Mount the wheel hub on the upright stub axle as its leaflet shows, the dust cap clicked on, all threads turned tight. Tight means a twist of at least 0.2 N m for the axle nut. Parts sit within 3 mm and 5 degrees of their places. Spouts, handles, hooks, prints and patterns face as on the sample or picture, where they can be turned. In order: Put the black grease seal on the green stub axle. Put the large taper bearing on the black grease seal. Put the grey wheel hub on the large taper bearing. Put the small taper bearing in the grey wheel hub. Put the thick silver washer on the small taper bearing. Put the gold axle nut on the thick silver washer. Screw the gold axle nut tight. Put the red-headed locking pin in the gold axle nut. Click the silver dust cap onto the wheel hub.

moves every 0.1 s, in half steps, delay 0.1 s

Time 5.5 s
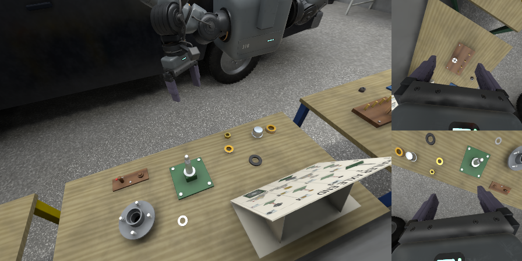C547 R488588374513599490435501424094e438518445 L697579395497598480439514578094e687511485

hold
B503498506
B512493520
B524487538
B533482552
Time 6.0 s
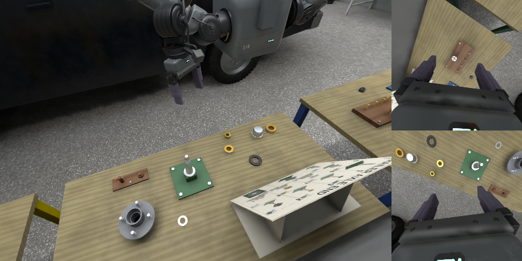C547 R493589365513599491440501420094e439518432 L701580398498598480434514574094e686511486

B537479559
B536480559
B531483551
B523487537
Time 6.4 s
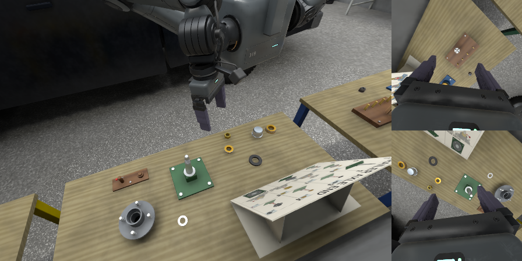C547 R513588336515599493455500411094e448518394 L712579405502598479422515561094e682511490

B512493518
hold
hold
hold
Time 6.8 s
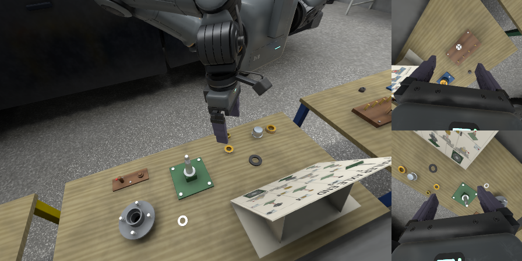C547 R517588332515599494458501409094e451518387 L714579407502598480420514559094e681511490

hold
hold
hold
hold
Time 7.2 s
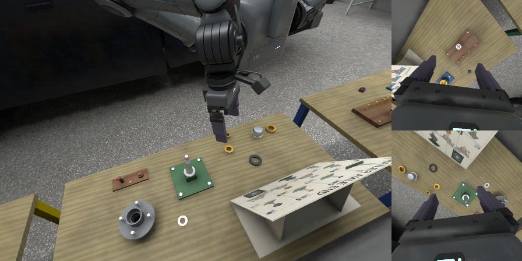C547 R517588332515599493458501409094e451518387 L714579407503598480420514559094e681511491

R500496500 L500496500
R500490500e500490500 L500490500e500490500
R500480500e500478500 L500480500e500478500
R500470500e499470498 L500470500e502470499
